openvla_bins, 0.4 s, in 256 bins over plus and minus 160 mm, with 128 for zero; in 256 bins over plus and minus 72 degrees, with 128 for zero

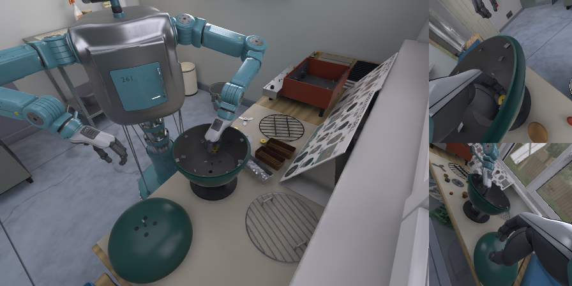R -314 53 683, 15 73 66, 97 3 -25, 33, tips 15 23 124, 23 71 125, 7 71 125. L 3 22 840, 7 68 73, 60 -62 51, 17, tips 16 -32 124, 24 -64 126, 6 -63 125. Base. Camera 1492, -5 -73 -68

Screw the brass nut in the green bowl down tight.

128 128 128 128 128 128 87 128 128 128 128 128 128 128 128 128 128 128 127 132 178 183 7 127 131 129 128 127 128 128 126 129 128 128 128
